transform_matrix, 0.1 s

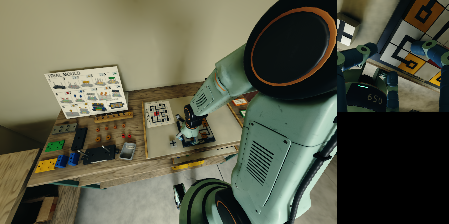R 295 40 60, 0 0 -100, 2 -100 0, 54, tips 0 -33 146, 32 19 146, -30 17 147. Base. Camera 44 197 682, 58 -11 -80, -18 -98 0
matrix: 1.000 0.016 0.001 0.295 0.016 -1.000 0.003 0.040 0.001 -0.003 -1.000 0.060; gripper: 0.054; thumb: 0.000 -0.033 0.146; index: 0.032 0.019 0.146; middle: -0.030 0.017 0.147
base: 0.000 0.000 0.000

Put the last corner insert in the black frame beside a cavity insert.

matrix: 1.000 0.016 0.000 0.295 0.016 -1.000 0.003 0.040 0.000 -0.003 -1.000 0.060; gripper: 0.058; thumb: 0.000 -0.034 0.146; index: 0.037 0.021 0.146; middle: -0.030 0.017 0.146
